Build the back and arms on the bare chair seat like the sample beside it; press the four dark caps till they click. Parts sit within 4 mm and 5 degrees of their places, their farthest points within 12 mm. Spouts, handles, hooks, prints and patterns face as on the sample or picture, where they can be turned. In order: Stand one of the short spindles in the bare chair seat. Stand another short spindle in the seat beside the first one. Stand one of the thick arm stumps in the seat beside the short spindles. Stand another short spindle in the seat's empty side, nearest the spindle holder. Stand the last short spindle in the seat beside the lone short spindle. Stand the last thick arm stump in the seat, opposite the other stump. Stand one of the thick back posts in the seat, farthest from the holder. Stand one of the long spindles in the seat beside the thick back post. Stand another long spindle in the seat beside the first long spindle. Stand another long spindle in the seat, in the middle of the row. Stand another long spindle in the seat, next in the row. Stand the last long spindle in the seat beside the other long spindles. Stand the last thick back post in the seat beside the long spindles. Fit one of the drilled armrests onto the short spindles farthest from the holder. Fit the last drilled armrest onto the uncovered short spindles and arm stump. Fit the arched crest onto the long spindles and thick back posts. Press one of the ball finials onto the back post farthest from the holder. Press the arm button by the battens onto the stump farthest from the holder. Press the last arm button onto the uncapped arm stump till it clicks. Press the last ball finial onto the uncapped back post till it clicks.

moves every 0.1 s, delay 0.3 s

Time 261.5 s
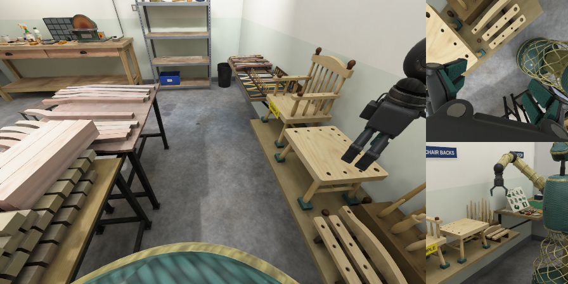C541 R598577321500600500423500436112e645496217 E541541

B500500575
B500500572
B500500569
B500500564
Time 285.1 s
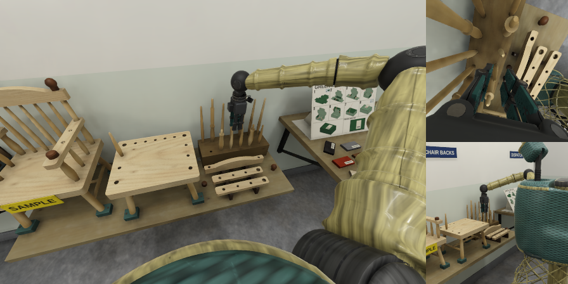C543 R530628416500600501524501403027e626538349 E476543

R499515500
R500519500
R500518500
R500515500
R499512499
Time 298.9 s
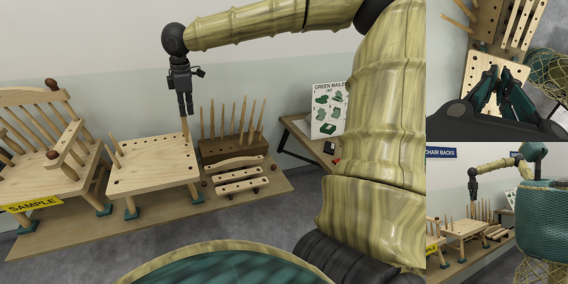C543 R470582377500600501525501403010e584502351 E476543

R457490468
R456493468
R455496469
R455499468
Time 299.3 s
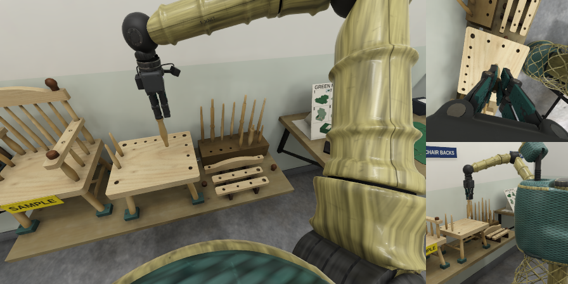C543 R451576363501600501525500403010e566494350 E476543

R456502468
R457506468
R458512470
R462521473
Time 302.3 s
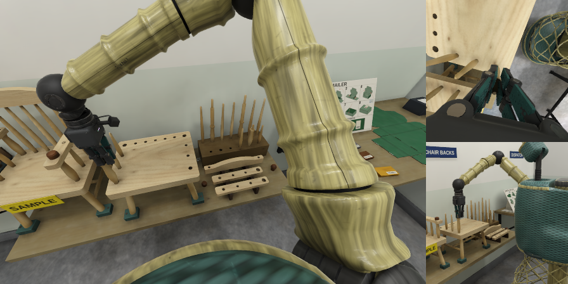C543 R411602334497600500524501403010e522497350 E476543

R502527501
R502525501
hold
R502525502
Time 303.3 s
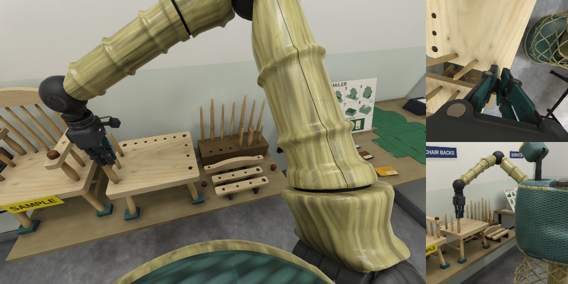C543 R411603334497600500524501403010e522498351 E476543

R499501499
R499499499
R499490499
R500478500
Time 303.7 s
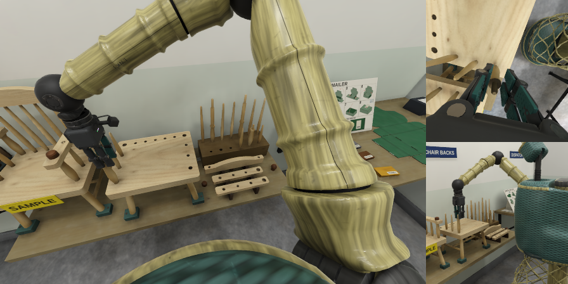C543 R411602334500600500524500403027e521497350 E476543

R505465503e514487492
R510459507e521485492
R522463514e532489498
R534472522e541494502
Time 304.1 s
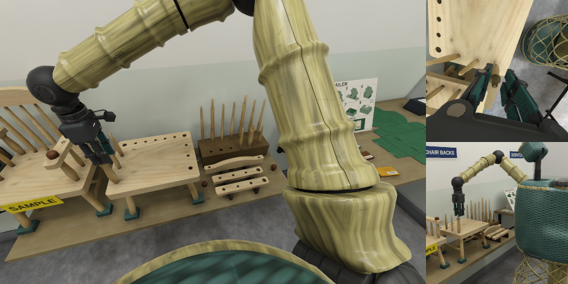C543 R412593334500600500524500403027e524494348 E476543

R541483527e546499505
R544491529e547503506
R545499529e547506507
R546503529
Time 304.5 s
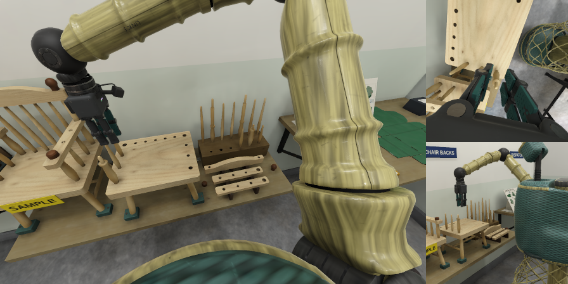C543 R425580343500600500524500403027e541491348 E476543

R546506529
R546508529
R545510528
R545511528
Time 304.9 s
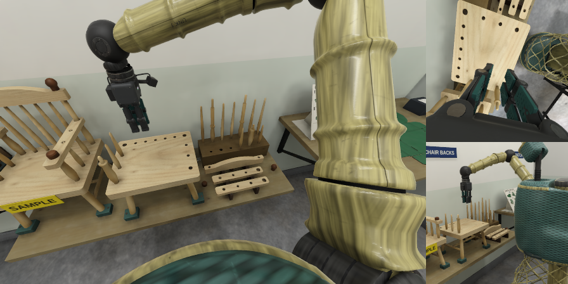C543 R445581356500600500524500403027e563495351 E476543

R544512528
R544513528
R544513528
R543513528
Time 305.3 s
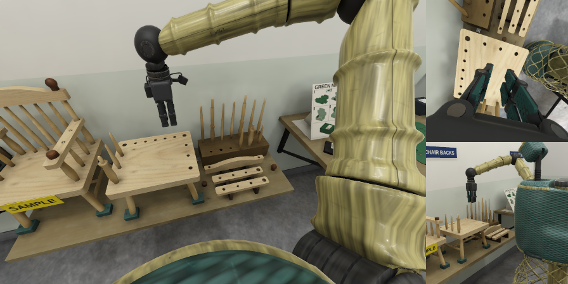C543 R466585369500600500524500403027e582502352 E476543

R543514528
R543514528
R544514528
R544514528
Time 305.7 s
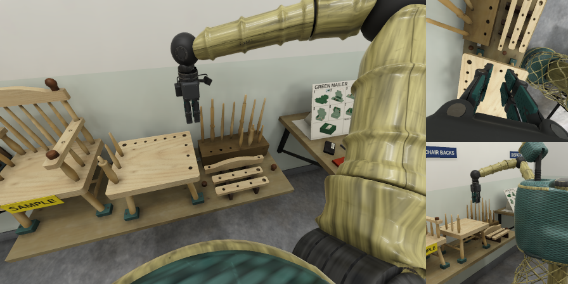C543 R485591382500600500524500403027e600510351 E476543

R543515527
R543515528
R543516528
R543516527
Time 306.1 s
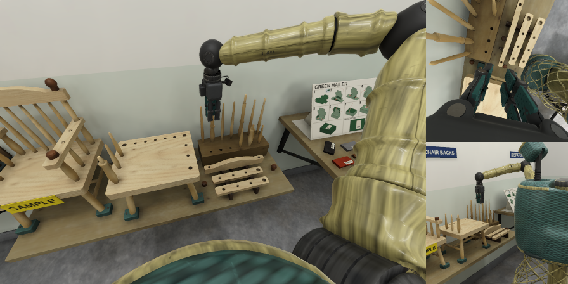C543 R505598394500600500524500403027e615520348 E476543

R542517527500500499500
R542519527
R540523527
R538526525
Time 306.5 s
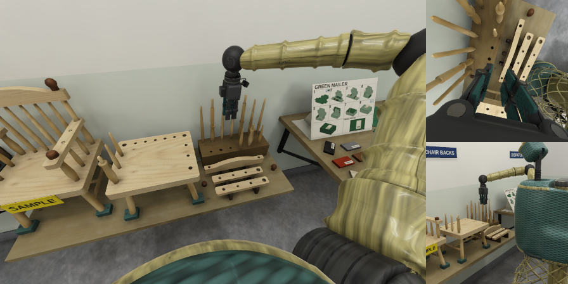C543 R524605407500600500524500403027e626529345 E476543

R532531520
R524535515
R513530509
R505521503
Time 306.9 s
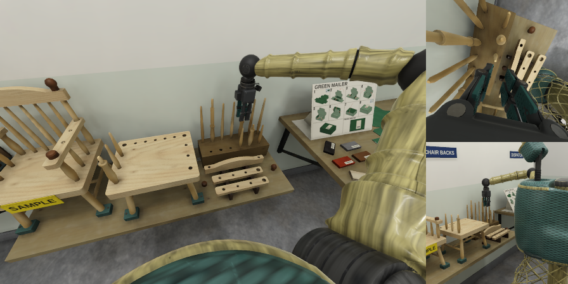C543 R541617418500600500524500403027e633538343 E476543

R501512500
R499507499
hold
hold
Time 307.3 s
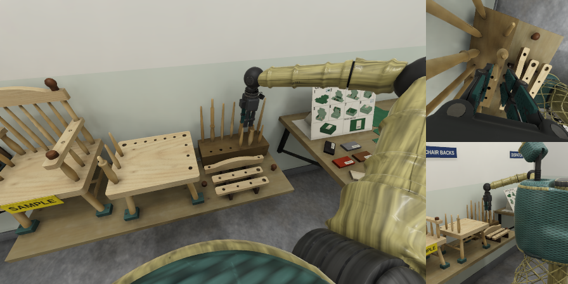C543 R545627420500600500524500403027e634541344 E476543

hold
R498507499
R498516499500499500500
R499519499
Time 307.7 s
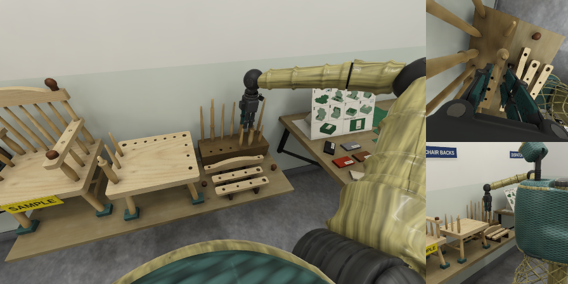C543 R545628420500600500524500403027e633542344 E476543

R500518499
R500515499
R499511500
R499505500
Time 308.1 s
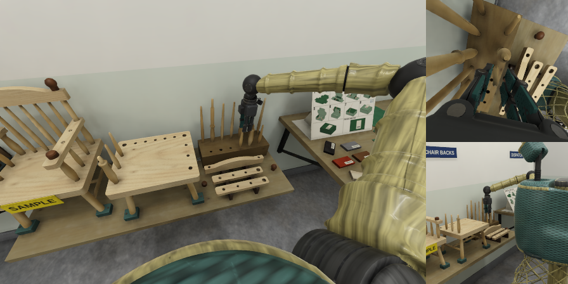C543 R545636420500600500525500403027e632543345 E476543

hold
hold
R499499499500500500473
hold
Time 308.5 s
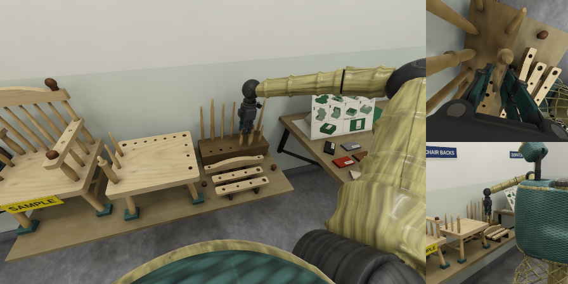C543 R545639420500600500525500403027e632544346 E476543

hold
R500500500
hold
hold
R499494500
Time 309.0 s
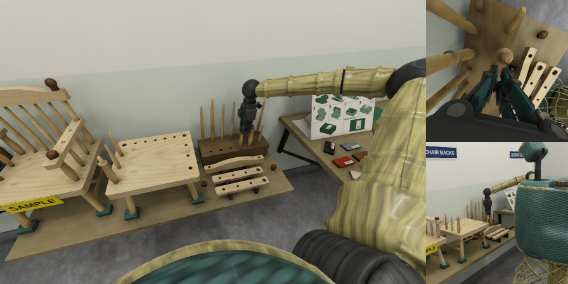C543 R544639420500600500525500403009e632544346 E476543

R499483500
R498470499
R495460497
R488456494
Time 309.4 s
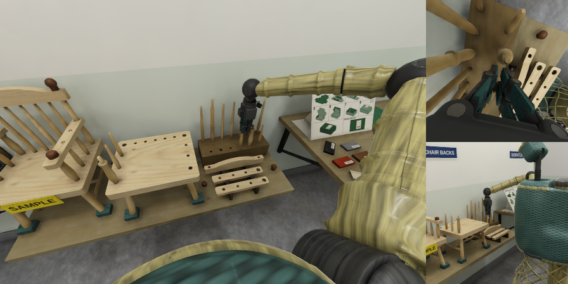C543 R544636420500600500525500403009e632543345 E476543

R479455490
R470458487500500500500e489483502
R466461484
R464465483
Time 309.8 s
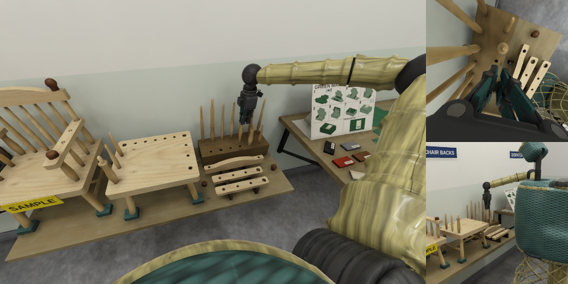C543 R539618418500600500525500403009e632537343 E476543

R461467482
R459470481
R458471481
R457473481
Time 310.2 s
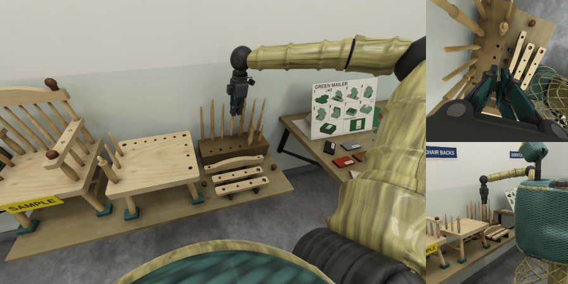C543 R524601410500600500525500403009e624527345 E476543

R457475481
R456477480
R455479479
R454485479
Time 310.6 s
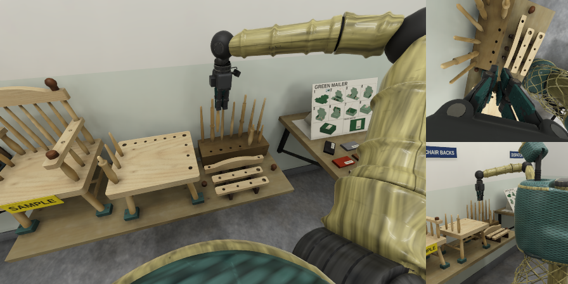C543 R505590402500600500525500403009e612517348 E476543

R453493478
R455505479
R460517482
R472523487
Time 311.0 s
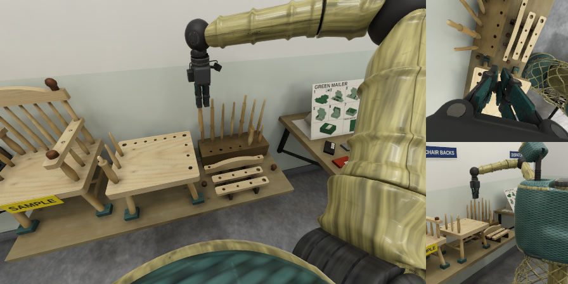C543 R485583392500600500525500403009e596508351 E476543

R486523493
R496518498
R499511499
R500506500
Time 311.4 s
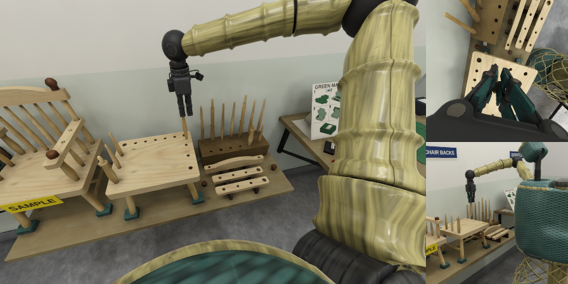C543 R472592386501600500525500403009e585507355 E476543

R500502500
hold
hold
hold
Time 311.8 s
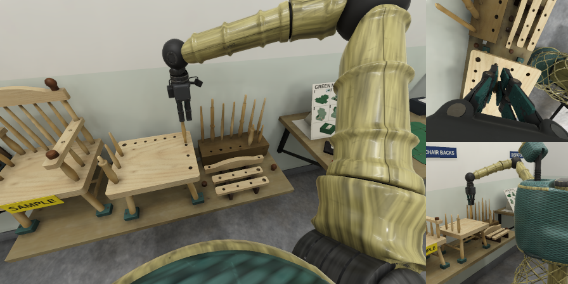C543 R472595386500600500525500403009e585508356 E476543

R501503500500501500500
R501507500
R501509500
R500509500
R499510499
R498512499
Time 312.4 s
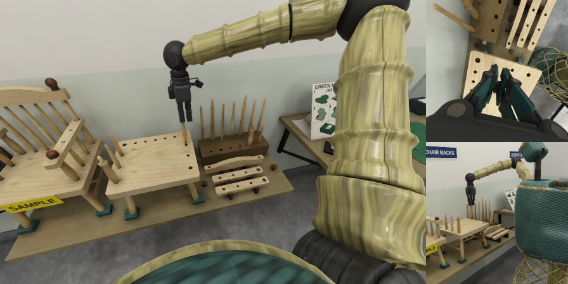C543 R472597386500600500524500403009e585509356 E476543

R499516500
R500523500
R501526501
R501526501
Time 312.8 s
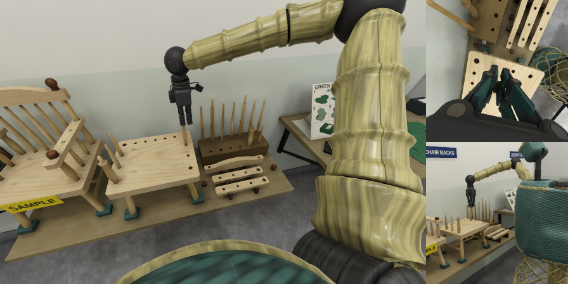C543 R471601387499600500524501403009e584511358 E476543

R501519500
hold
R501517500
hold
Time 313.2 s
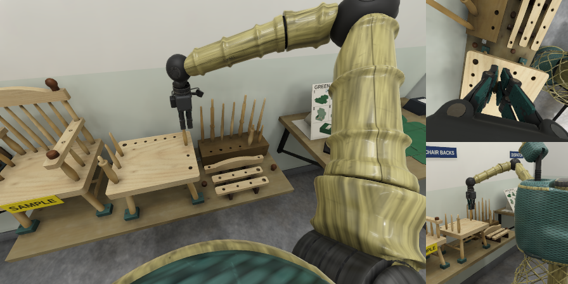C543 R471605387498600500524501403009e584513359 E476543

R501516500
R501509500
R500503500500500497518
R500501499
hold
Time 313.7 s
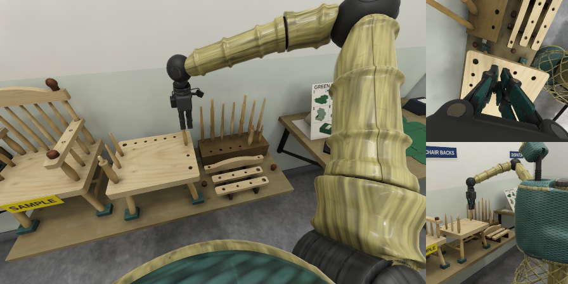C543 R471605387498600500524501403009e584513359 E476543

hold
R500497500
R500488500
R500477500
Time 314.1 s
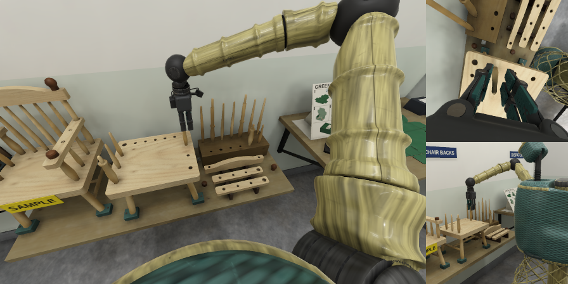C543 R472605386500600500524500403027e583512358 E476543

R503466501
R510460504
R524464510
R538473515
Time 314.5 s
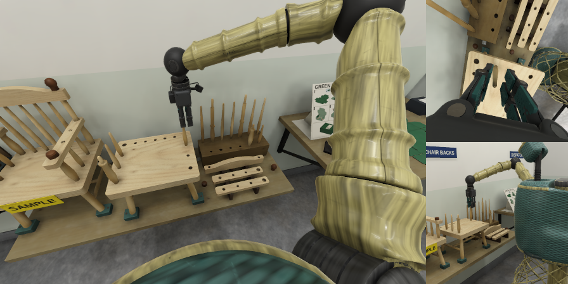C543 R472596386500600501524501403027e585509356 E476543

R546484519
R549492520
R550500520
R550505520
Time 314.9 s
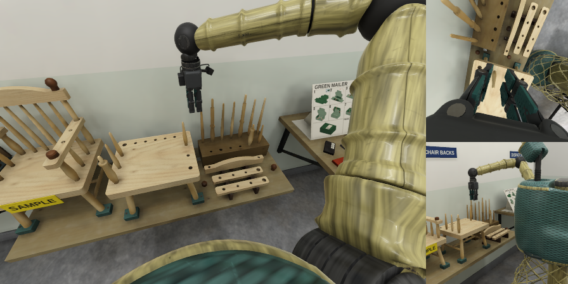C543 R487584393500600501524501403027e599509350 E476543

R550510519
R550513519
R549515519
R548516519
